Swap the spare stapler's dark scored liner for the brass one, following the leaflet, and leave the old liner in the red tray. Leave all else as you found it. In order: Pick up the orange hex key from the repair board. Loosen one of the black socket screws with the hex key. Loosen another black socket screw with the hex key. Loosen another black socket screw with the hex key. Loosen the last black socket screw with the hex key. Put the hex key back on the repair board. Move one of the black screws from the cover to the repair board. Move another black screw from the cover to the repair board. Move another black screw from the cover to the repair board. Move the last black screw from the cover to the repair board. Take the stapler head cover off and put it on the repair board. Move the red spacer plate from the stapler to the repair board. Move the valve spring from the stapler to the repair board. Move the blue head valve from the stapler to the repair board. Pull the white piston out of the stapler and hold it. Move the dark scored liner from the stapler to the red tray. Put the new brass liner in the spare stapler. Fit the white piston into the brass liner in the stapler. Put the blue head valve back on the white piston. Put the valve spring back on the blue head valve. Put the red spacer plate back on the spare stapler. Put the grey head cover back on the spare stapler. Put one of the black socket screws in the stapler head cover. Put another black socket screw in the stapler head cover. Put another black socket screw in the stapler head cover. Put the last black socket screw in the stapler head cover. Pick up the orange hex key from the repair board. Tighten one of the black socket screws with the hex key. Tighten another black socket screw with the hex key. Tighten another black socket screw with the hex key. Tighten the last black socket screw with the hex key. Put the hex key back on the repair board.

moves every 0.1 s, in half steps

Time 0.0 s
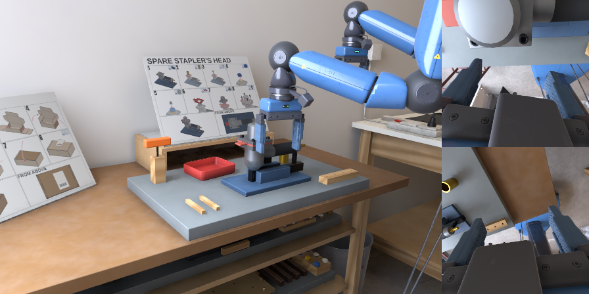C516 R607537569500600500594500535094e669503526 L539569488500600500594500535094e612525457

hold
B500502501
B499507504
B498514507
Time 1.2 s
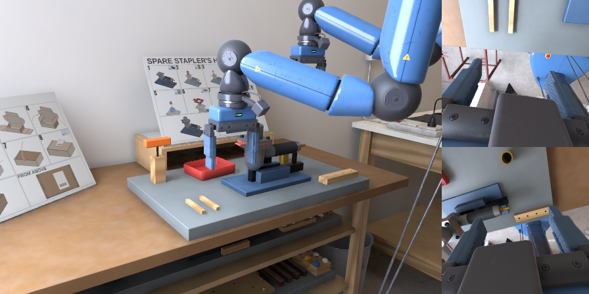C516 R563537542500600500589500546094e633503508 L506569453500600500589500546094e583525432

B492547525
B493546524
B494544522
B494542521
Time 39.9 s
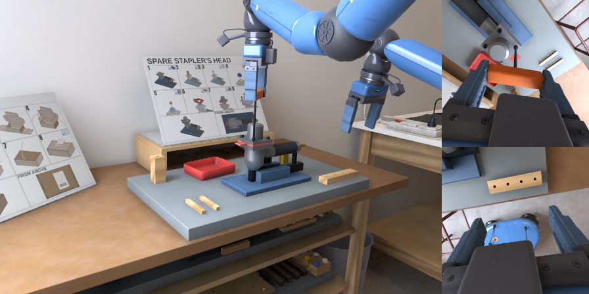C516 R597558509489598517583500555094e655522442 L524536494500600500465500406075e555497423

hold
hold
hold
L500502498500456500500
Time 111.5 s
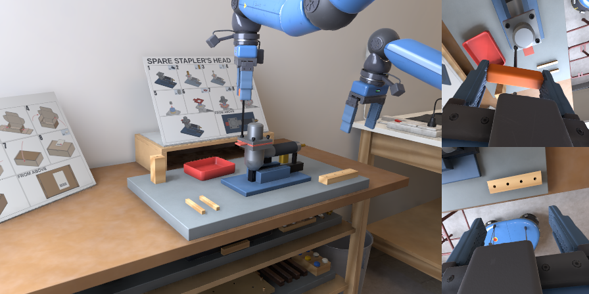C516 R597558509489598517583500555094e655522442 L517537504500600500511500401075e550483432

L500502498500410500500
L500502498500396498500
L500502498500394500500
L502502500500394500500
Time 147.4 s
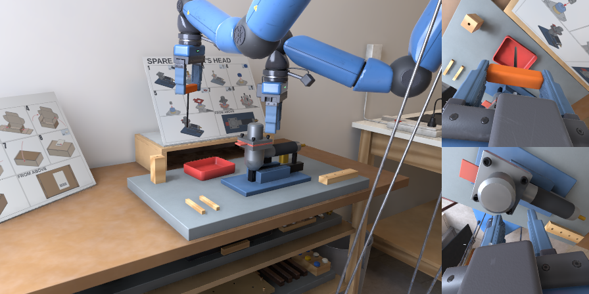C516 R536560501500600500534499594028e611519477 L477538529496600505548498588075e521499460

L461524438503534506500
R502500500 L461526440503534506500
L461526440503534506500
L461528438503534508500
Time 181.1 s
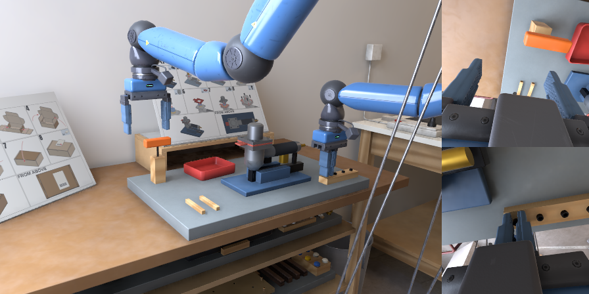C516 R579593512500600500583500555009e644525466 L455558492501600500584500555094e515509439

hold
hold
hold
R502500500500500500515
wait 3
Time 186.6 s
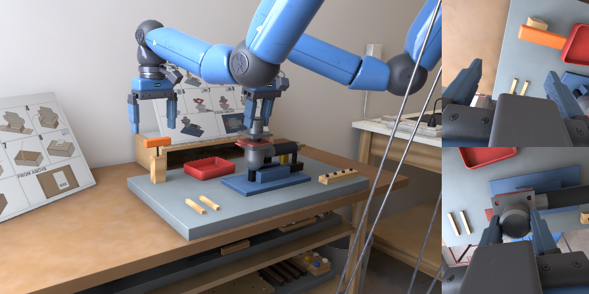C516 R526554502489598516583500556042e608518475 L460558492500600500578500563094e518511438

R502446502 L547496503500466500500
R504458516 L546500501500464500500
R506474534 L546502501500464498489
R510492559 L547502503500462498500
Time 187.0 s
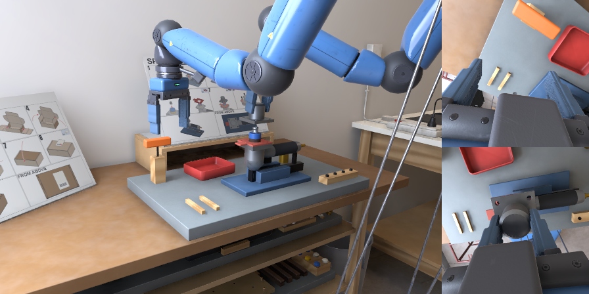C516 R527546508489598516583500556042e605517477 L471558492500600500557500582094e524515436

R515506581 L545500505500464500479
R517520589 L547500503500464500500
R517532589 L547502503500464500483
R517542585502502500500 L546502501500464500500
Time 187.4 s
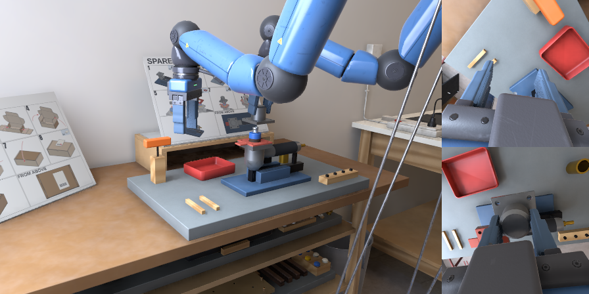C516 R530552528489598516583500556042e606516484 L481558493499600500532500595063e530517433

R516550579 L546502501500464498490
R514560571 L544502501500464498500
R511570565 L544504501500464500492
R510578553 L547504503500464500500
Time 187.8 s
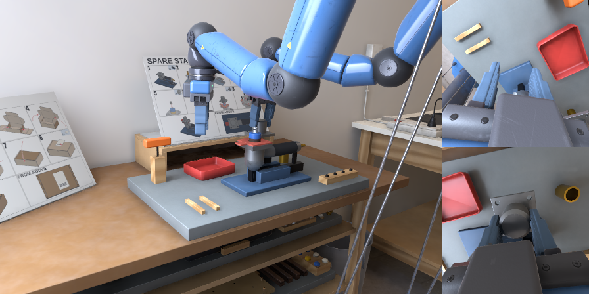C516 R533567543490598516583500556042e606515490 L491559494500600500504500600045e536520431

R508584541 L547504503500464500500
R507584529 L546504501500464500500
R504578518500502502500 L546504501500464498500
R501560508 L544504501502464498500
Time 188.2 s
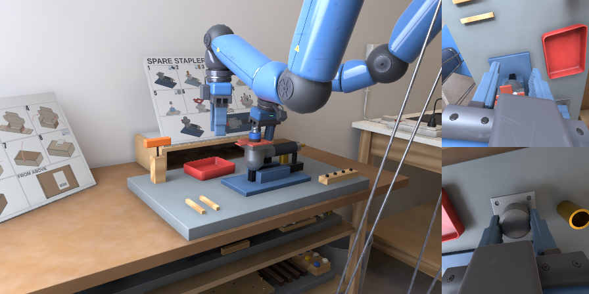C516 R534585550489598516584500555042e605513494 L502560495500600500476500597045e540521428

R498540500 L544506501502462500500
R500530498 L544508501500462500500
R502524498 L544510501500466500500
R502512498 L542514502500474500500
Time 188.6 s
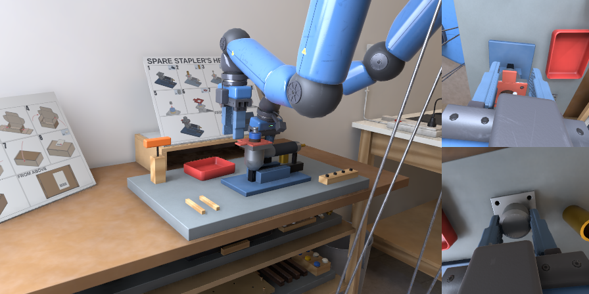C516 R534592550489598516584500555042e603511495 L512562495500600500450500587045e544522425

R500504498500500500517 L536514502500480498500
L520510502
L506504499500498500500
hold
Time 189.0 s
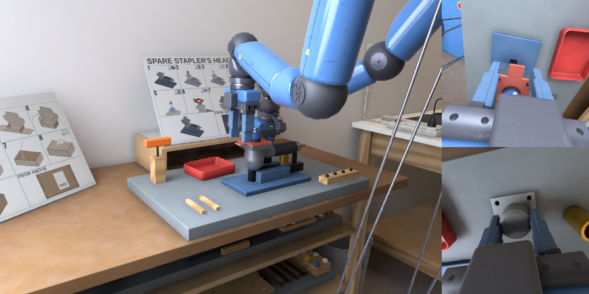C516 R534592549489598516584500555046e603511495 L515564495500600500445500583045e546523424

L498498500
hold
R500496500
R500478500
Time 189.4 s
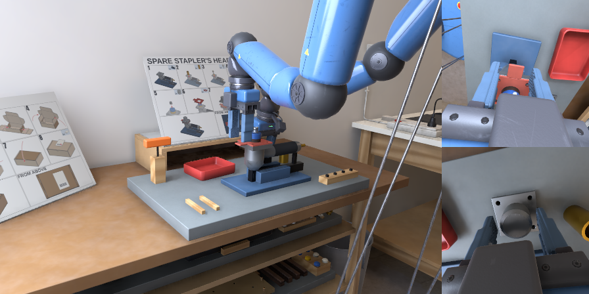C516 R534591549489598516584500555059e603511495 L515564495500600500445500583045e546523424

R500464500
R500474500
R502492500
hold
hold
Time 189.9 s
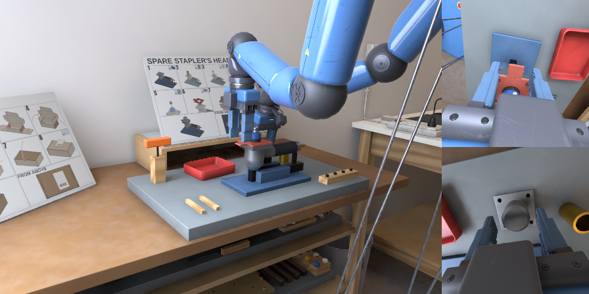C516 R534587549489598516584500555059e604512494 L515564495500600500445500583045e546523424

L500512502
L500522502
L502522500
L500518502
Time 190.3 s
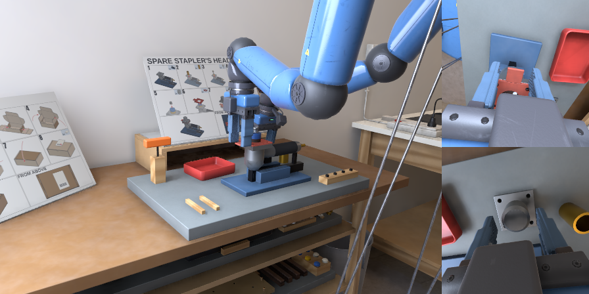C516 R534587550489598516584500555059e604512494 L515567496500600500445500583045e546523423

L500510500
L500502500
hold
L500500500502500500460
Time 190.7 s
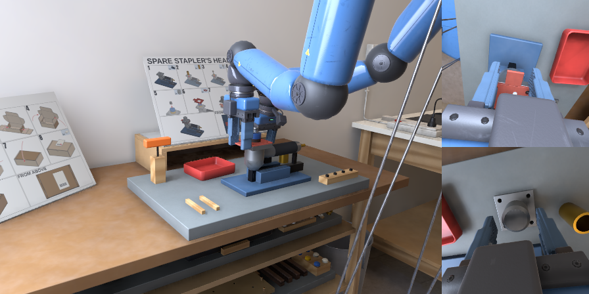C516 R534587550489598516584500555059e604512494 L515569496500600500445500583045e546523423

L500500500500500500460
L502500500500500500460
hold
L500498500500500500460
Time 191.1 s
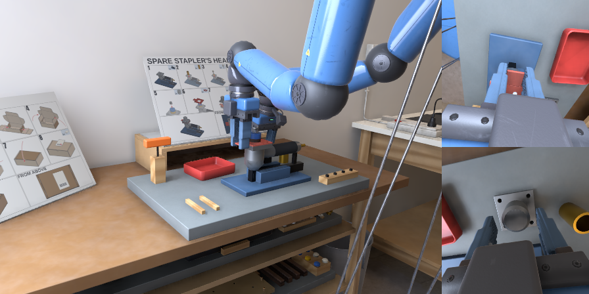C516 R534587550489598516584500555059e604512494 L515569496500600500445500583024e546523423

hold
hold
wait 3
L502492500
L502482500
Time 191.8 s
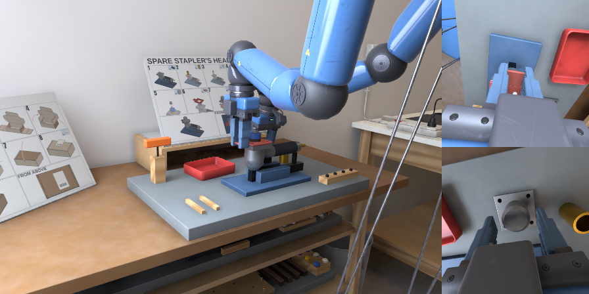C516 R534587550489598516584500555059e604512494 L515568496500600500445500583023e546523423

L500472500
L500462500
L500456500
R500496496 L500456498
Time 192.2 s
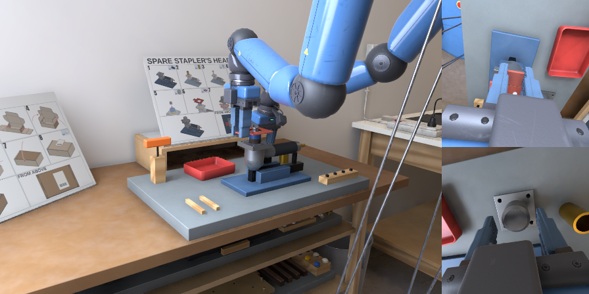C516 R534587550489598516584500555059e604512494 L515560496500600500445500583023e546523425

R496478482 L491462491504500502500
R492456465500500500497 L480470482508500503500
R490440447 L463492458
R489432433 L447516437500500502500
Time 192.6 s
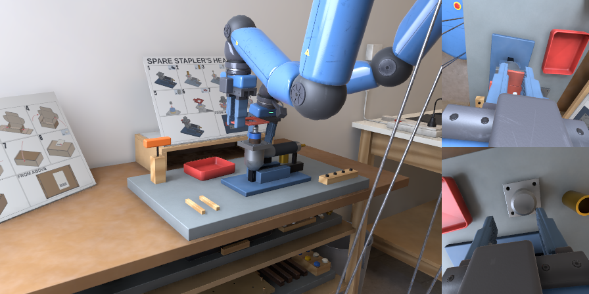C516 R533578542489598517584500555059e607515490 L511555491499600504445496583023e546523422

R488430425 L440538430496500500500
R486432425500500498476 L438552430492500497500
R486434425 L440560432
R484436423 L443564436
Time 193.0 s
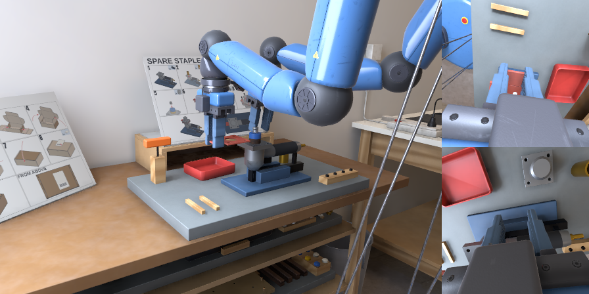C516 R530563525489598517584500555032e608517483 L497565476501600500445500583023e546524415

R485440419 L445570439
R487446417 L448576441
R488464425 L454582447
R487484437 L461584454
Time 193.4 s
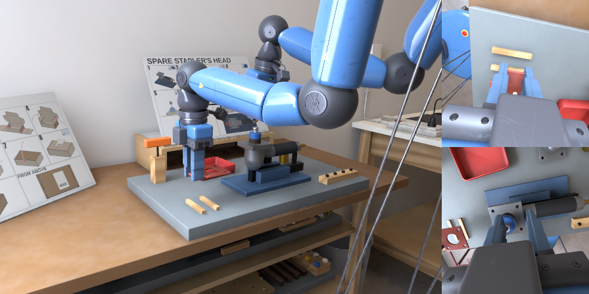C516 R527551508489598517584500555032e607517477 L486582463501600500445500583023e547525411

R492508461 L473572471
R496522482 L486556485
R499518494 L496542496
L500528500500498500522
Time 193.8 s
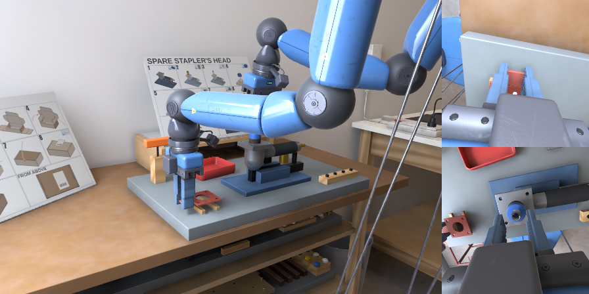C516 R526554502490598517584499555032e607518475 L482596458500600500445500583023e546524411

L500514500
hold
hold
hold
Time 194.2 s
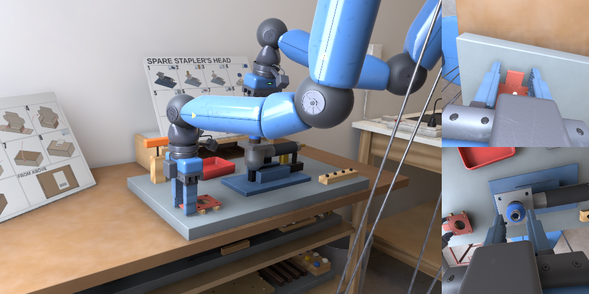C516 R526554502489598517584500555032e607518475 L482598458501600500444500583045e545524412

hold
L500498500
L500486500
L500474500
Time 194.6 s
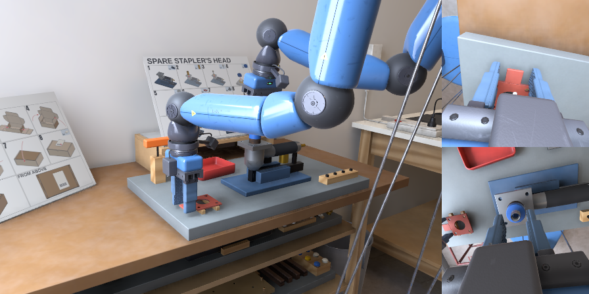C516 R526554502489598517584500555032e607518475 L481595458500600500444500583045e545524412

L502482500
hold
hold
hold
R500510500
